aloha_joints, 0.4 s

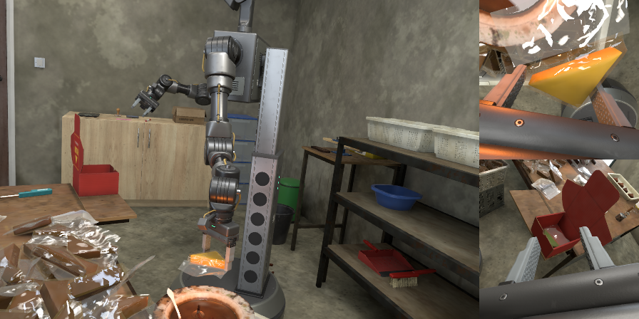R joints 53 30 -50 85 -63 16 1, 556 -57 355, -2 90 -43, 77 29 57, 54. L joints -8 14 115 70 -14 -86 -40, -96 668 28, 0 0 -100, 86 -51 0, 84. Torso joints 807. Base. Camera -340 1632 522, 21 -96 -19, -97 -23 10
[-0.133, 0.252, 1.999, 1.222, -0.252, -1.503, -0.703, 0.76, 0.929, 0.526, -0.873, 1.480, -1.100, 0.285, 0.010, 0.49, 0.807, 0.000, 0.000, 0.000]

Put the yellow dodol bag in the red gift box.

[-0.003, 0.067, 1.834, 1.542, -0.253, -1.605, -0.627, 0.71, 0.928, 0.526, -0.873, 1.480, -1.100, 0.286, 0.009, 0.49, 0.807, 0.000, 0.000, 0.000]
